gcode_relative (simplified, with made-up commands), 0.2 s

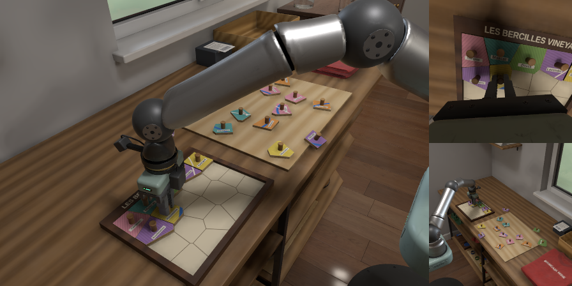R 565 422 36, 4 1 -100, 31 -95 0, 13. Camera 175 722 555, 51 -62 -60, -79 -61 -4

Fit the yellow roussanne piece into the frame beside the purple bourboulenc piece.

G91 G1 X0.0 Y0.0 Z0.0 A0.0 B0.0 C0.0 S28.3
